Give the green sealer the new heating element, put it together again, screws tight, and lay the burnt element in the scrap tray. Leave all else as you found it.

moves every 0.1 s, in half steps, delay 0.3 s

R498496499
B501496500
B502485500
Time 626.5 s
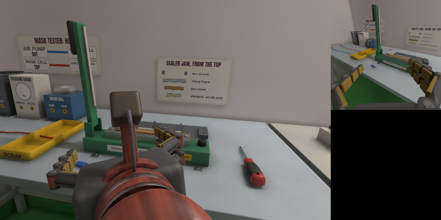C516 R485535320467518593593492535132e482421257

B504471500
B506460500
B508455501
B507455501
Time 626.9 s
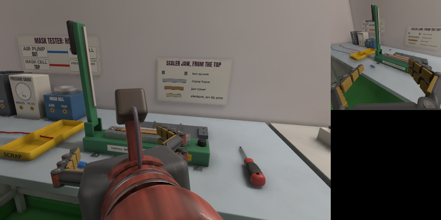C516 R487534320467518593593492535132e484421257

B506461500
B504473500
B502487500
hold
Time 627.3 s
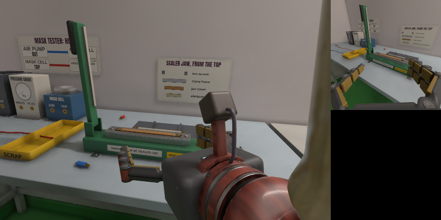C516 R507535324467518593593493535132e501421260

hold
hold
hold
R520502504490504503500
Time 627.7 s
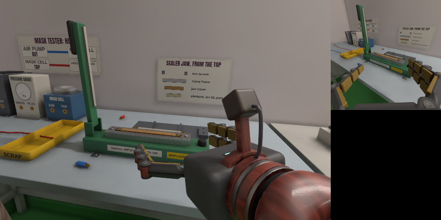C516 R510535325467518593593492535132e508420262

R534504511480508504460
R555506517470514503460
R573508522463520503460
R587510526459524502500
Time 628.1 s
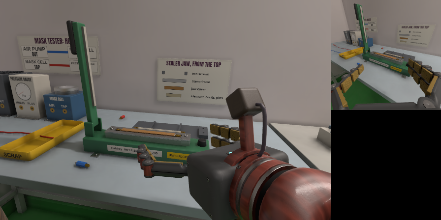C516 R513535326468522592594495534132e508420262

R590512528459524502500
R590512528461526501460
R589510526461528501460
R589510526460528499460
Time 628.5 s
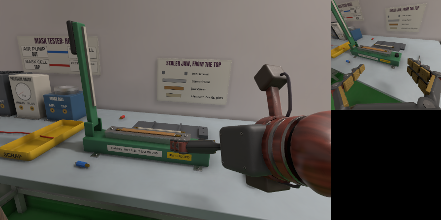C516 R528538331479544587598505521125e503412267

R587512524461528497460
R582516523460528493460
R573516522462526492460
R555510517470520490500
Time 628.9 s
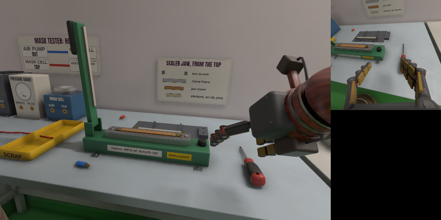C516 R547541336493566574600510501089e498406275

R530510510478512490500
R511504501487506491500
hold
hold
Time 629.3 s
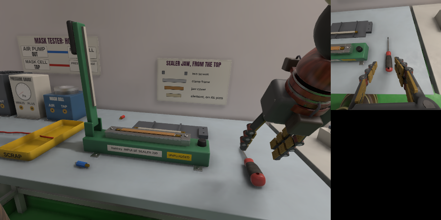C516 R561545341507582557599503484053e496404283

hold
hold
hold
hold
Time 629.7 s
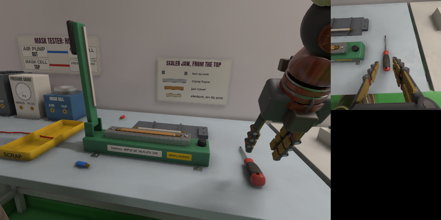C516 R562545341510584554598500482045e494404285

R495496497
R494496495
hold
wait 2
R500518506
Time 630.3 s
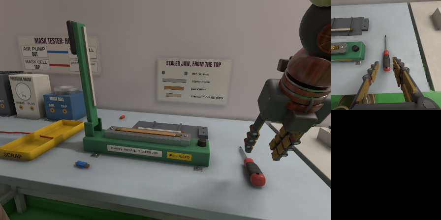C516 R561545341510584554598500482045e494403285

R502540512
R503558518
R508556519500500500500
R503552516
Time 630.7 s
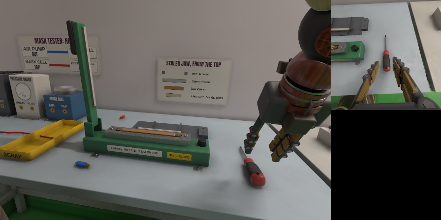C516 R561548342510584554598500482045e495404285

R502542512
R501528510
R500518506
R499508502
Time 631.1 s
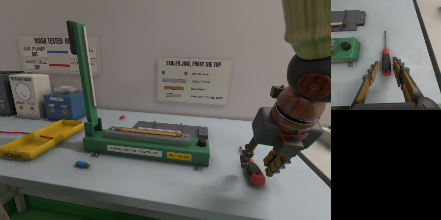C516 R563560346509584553598501482045e502413290

hold
hold
R499496498500500500460
R499496498500500500460
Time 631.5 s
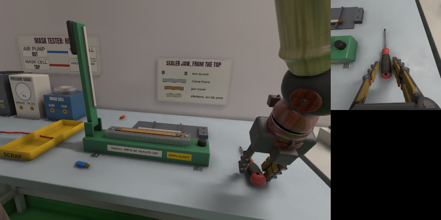C516 R563564347509584553598500482045e504417291

R499496498500500500460
hold
hold
R497496497500500500460
hold
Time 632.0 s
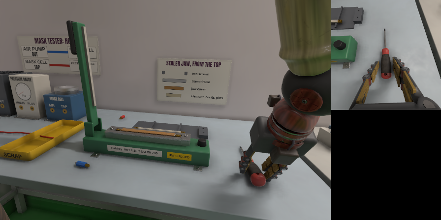C516 R563564347509584553598500482045e504417291

hold
R498496499
hold
hold
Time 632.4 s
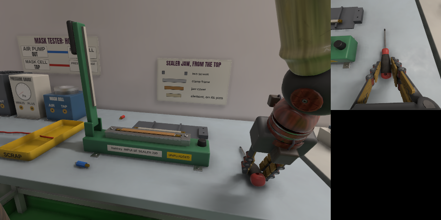C516 R563564347509584553598501482033e504417291

R498490499
R498484499
R499474498
R498472499
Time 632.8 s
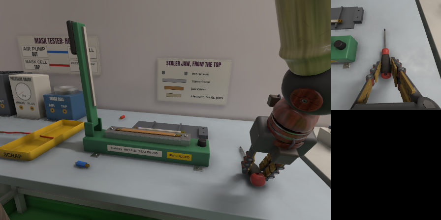C516 R563564347509584553598501482032e504417291

R499478498
hold
hold
R498496499
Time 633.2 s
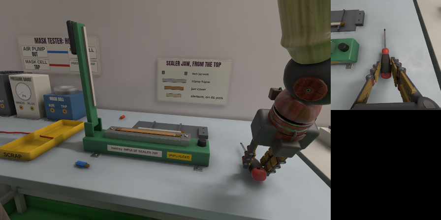C516 R563560347509584553598500482032e502414291

hold
hold
R497494497
hold
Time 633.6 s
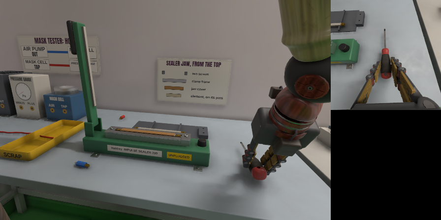C516 R563560347509584553598501482032e502414291

R499494498
hold
hold
hold
R496476499495498497500
